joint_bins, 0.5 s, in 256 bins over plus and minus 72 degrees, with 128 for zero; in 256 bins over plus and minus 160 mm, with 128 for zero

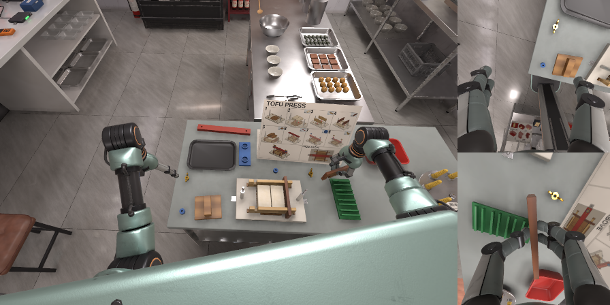R joints 5 40 70 40 -79 -22, 419 -532 932, 1 0 -100, 99 17 0, 6, tips 0 -12 145, 12 11 146, -12 11 146. L joints 9 -9 107 -10 -115 87, 448 194 1056, 0 0 -100, 0 -100 0, 126, tips 0 75 145, 12 -74 147, -12 -74 147. Torso joints 942. Base. Camera 121 -14 1689, 52 -9 -85, -17 -99 0

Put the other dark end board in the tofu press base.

129 124 140 123 118 98 0 128 128 128 128 128 128 128 128 128 128 128 128 128 128 128 255 128 128 128 128 128 128 128 128 128 128 128 128 128
